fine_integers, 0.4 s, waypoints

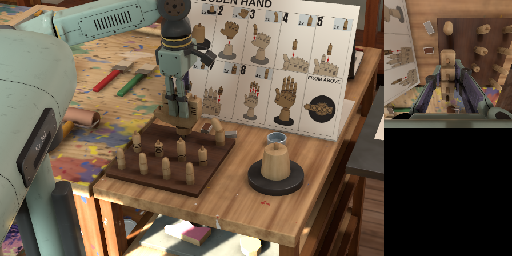R 654 -266 95, 0 0 -100, -94 34 0, 25. Base. Camera -573 -428 799, 84 10 -53, 8 -100 -6
65377,-26577,9473,18054,-25702,37,2525,0,0,0

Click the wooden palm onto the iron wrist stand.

61879,-31487,16147,18044,-25720,24,87,-4,9,0
